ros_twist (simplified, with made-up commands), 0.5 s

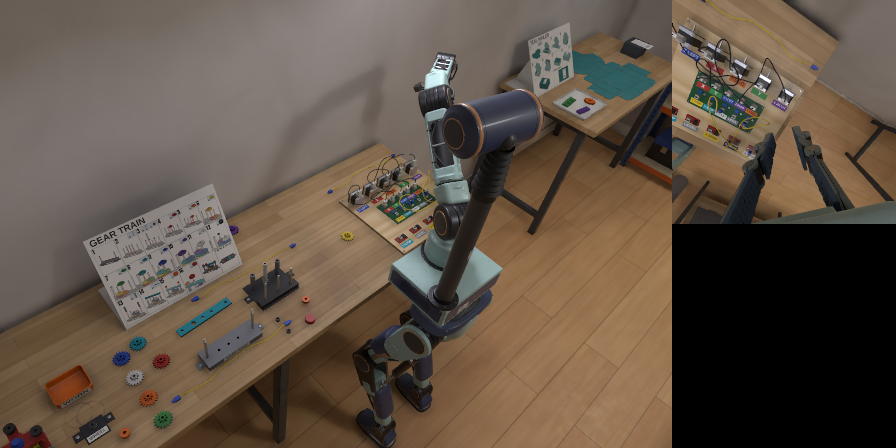R 483 -437 250, -5 -4 -100, 74 -67 0, 32. Base. Camera -488 1027 1384, 49 -51 -71, -65 -76 9

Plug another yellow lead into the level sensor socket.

twist: {linear: {x: 0.154, y: 0.096, z: 0.003}, angular: {x: -0.41, y: 0.25, z: 0.65}}
gripper: {position: 0.032}
cmd_vel: {linear: {x: 0.000, y: 0.000}, angular: {z: 0.000}}
